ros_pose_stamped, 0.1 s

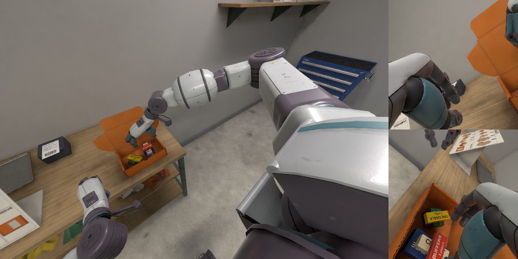R 646 -161 981, 23 -5 -97, 18 98 0, 75, tips 21 10 153, 30 106 155, 6 105 155. L 535 93 982, 61 6 -79, -79 -7 -61, 13, tips 21 -42 153, 30 -75 154, 6 -75 154. Base. Head -42 45. Camera 123 -54 1524, 53 -47 -71, -67 -74 0
right_pose: {position: {x: 0.6456, y: -0.1611, z: 0.9807}, orientation: {x: 0.088, y: 0.989, z: -0.013, w: 0.118}}
right_gripper: {position: 0.0751}
right_thumb: {thumb_x: 0.0210, thumb_y: 0.0101, thumb_z: 0.1532}
right_index: {index_x: 0.0300, index_y: 0.1059, index_z: 0.1547}
right_middle: {middle_x: 0.0058, middle_y: 0.1053, middle_z: 0.1547}
left_pose: {position: {x: 0.5349, y: 0.0928, z: 0.9816}, orientation: {x: -0.700, y: 0.636, z: -0.216, w: 0.242}}
left_gripper: {position: 0.0127}
left_thumb: {thumb_x: 0.0213, thumb_y: -0.0415, thumb_z: 0.1535}
left_index: {index_x: 0.0300, index_y: -0.0747, index_z: 0.1545}
left_middle: {middle_x: 0.0063, middle_y: -0.0745, middle_z: 0.1545}
base: {forward: 0.0000, left: 0.0000, turn_left: 0.000}
head: {pan: -0.732, tilt: 0.784}

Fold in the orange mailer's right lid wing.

right_pose: {position: {x: 0.6532, y: -0.1451, z: 0.9807}, orientation: {x: 0.084, y: 0.989, z: -0.012, w: 0.118}}
right_gripper: {position: 0.0756}
right_thumb: {thumb_x: 0.0211, thumb_y: 0.0097, thumb_z: 0.1532}
right_index: {index_x: 0.0300, index_y: 0.1061, index_z: 0.1547}
right_middle: {middle_x: 0.0058, middle_y: 0.1055, middle_z: 0.1547}
left_pose: {position: {x: 0.5347, y: 0.0927, z: 0.9818}, orientation: {x: -0.700, y: 0.637, z: -0.216, w: 0.242}}
left_thumb: {thumb_x: 0.0213, thumb_y: -0.0414, thumb_z: 0.1535}
left_index: {index_x: 0.0300, index_y: -0.0746, index_z: 0.1538}
base: {forward: -0.0060, left: -0.0076, turn_left: -0.011}
head: {pan: -0.730, tilt: 0.784}
